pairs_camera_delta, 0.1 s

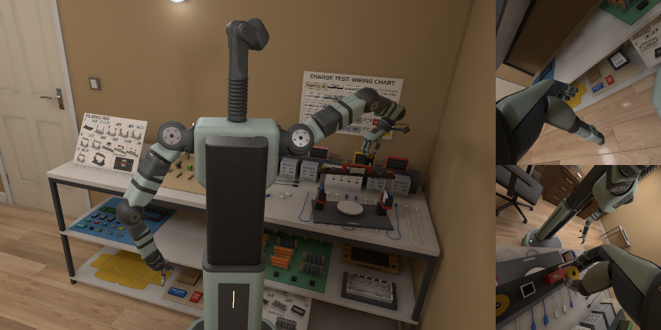R 525 -47 1504, -4 92 40, -94 10 -34, 20, tips 13 23 104, 20 56 106, 5 56 105, -8 36 47. L -368 494 1561, -2 91 41, 3 41 -91, 81, tips 13 10 103, 18 -89 104, 3 -90 105, -11 -90 102. Base. Camera 1620, 3 -92 -40

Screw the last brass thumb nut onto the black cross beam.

R: position x=+4 y=+12 z=-1 rotation rx=-0.4 ry=-2.8 rz=-1.4 grip=-15 thumb thumb_x=+1 thumb_y=+15 thumb_z=-5 index index_x=-1 index_y=-10 index_z=-3 middle middle_x=+0 middle_y=-7 middle_z=-3 ring ring_x=+0 ring_y=+0 ring_z=+0 | L: position x=+1 y=+0 z=+0 thumb thumb_x=+0 thumb_y=+0 thumb_z=+0 | base forward=+0 left=+0 turn_left=+0.0
